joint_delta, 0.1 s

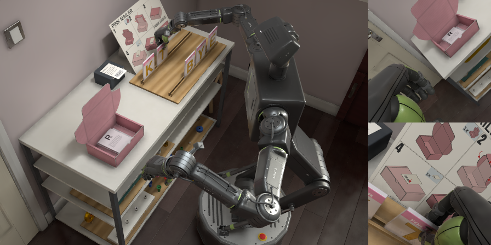R joints 69 83 -77 86 65 -52 41, 487 -571 883, -1 1 -100, 88 -48 -1, 3, tips 15 34 124, 21 52 126, 4 53 125, -13 51 122, -28 51 110. L joints 67 78 -40 100 102 -82 -18, 441 376 1060, 0 0 -100, -76 65 0, 39, tips 15 -20 124, 21 -74 125, 4 -74 126, -12 -75 122, -27 -77 109. Torso joints 381. Base. Camera 393 1152 2221, -2 -67 -75, -100 -1 4

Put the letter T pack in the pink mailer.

R533519534546508429498497t501513496i499493498m500498499r500497498l501498499 L500501500501501501500501t500500500i500500499m500500500r500500500l500500500 B500500500
